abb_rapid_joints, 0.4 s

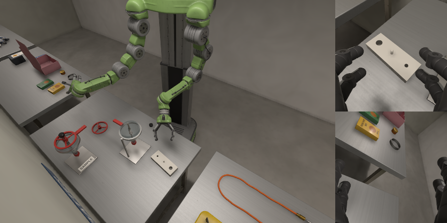R joints 25 20 26 50 73 115 -87, 434 -624 266, -43 -82 -37, -75 11 65, 126, tips 19 -74 147, 18 74 147, -18 74 147, -18 -74 147. L joints -21 -32 48 76 119 63 -50, 551 170 149, 76 31 -57, 38 -93 0, 78, tips 19 47 147, 18 -47 147, -18 -47 147, -18 47 147. Torso joints 770. Base. Camera 1114 478 1073, -62 -30 -73, -40 92 -4
T_ROB_R: MoveAbsJ [25.5,20.2,25.7,49.6,72.9,115.5,-86.7], vmax, fine, tool0;
T_ROB_R: g_MoveTo 126.1;
T_ROB_R: Set_thumb [18.8,-73.6,147.0];
T_ROB_R: Set_index [18.4,74.0,146.9];
T_ROB_R: Set_middle [-18.4,74.1,146.8];
T_ROB_R: Set_ring [-18.4,-73.9,146.8];
T_ROB_L: MoveAbsJ [-20.5,-32.2,47.9,75.7,119.2,62.7,-49.6], vmax, fine, tool0;
T_ROB_L: g_MoveTo 78.4;
T_ROB_L: Set_thumb [18.6,47.2,146.7];
T_ROB_L: Set_index [18.4,-47.2,146.9];
T_ROB_L: Set_middle [-18.4,-47.1,146.8];
T_ROB_L: Set_ring [-18.4,47.2,146.8];
Set_torso [769.7];
Set_base [0.0,0.0,0.0];

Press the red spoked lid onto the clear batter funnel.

T_ROB_R: MoveAbsJ [24.6,20.5,25.9,50.3,92.1,117.7,-88.9], vmax, fine, tool0;
T_ROB_R: Set_ring [-18.4,-73.0,146.7];
T_ROB_L: Set_thumb [18.6,47.6,146.7];
T_ROB_L: Set_index [18.4,-47.6,146.9];
T_ROB_L: Set_middle [-18.4,-46.5,146.7];
T_ROB_L: Set_ring [-18.4,47.3,146.8];
Set_base [-0.1,-0.1,0.0];
